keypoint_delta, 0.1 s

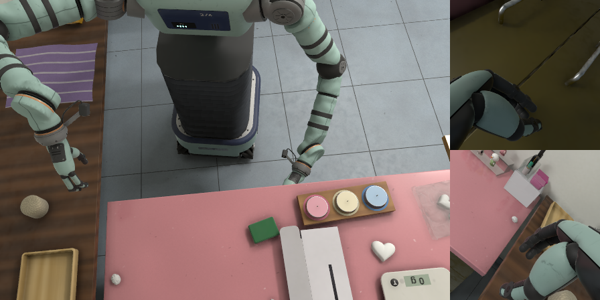R -371 797 270, 11 99 1, 9 0 -100, 46, tips 13 10 105, 18 68 105, 4 68 105. L 138 1199 295, -35 71 -61, 36 70 61, 9, tips 13 -29 105, 18 -50 106, 3 -50 106. Base. Camera 1364, -4 93 38, 100 4 0

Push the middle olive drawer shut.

R500499501500501495499501504t500500500m500500500 L497491541509519516489479482t500516500i500486499m500487499 B500500500
